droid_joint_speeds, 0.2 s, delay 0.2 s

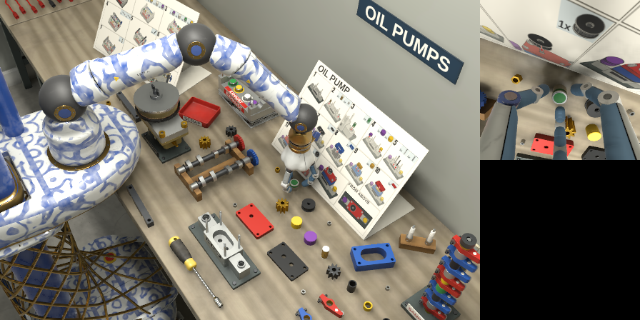R joints 19 66 -21 71 27 49 53, 554 -292 29, 0 1 -100, -17 -99 -1, 40, tips 0 -28 147, 24 14 146, -24 14 146. Torso joints 583. Base. Camera -128 -1040 1236, 37 56 -74, 84 -55 1

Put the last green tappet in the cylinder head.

[0.00, 0.00, 0.00, 0.01, 0.00, -0.01, 0.00, 0.78, 0.000, 0.025, 0.000, -0.020, -0.011, 0.000, 0.020, -0.011, 0.000, 0.000, 0.000, 0.000, 0.00]
